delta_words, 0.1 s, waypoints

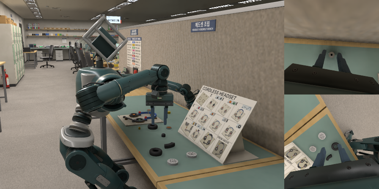R 72 335 1042, 0 100 0, -100 0 4, 39. L 385 491 1659, 52 85 8, 16 -1 -99, 36. Base. Camera 517, 0 21 98, 100 0 0

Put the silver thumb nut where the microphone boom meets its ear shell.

R right 0 L right 4 down 6 away 1 tipaway 0 close 27 B500501500
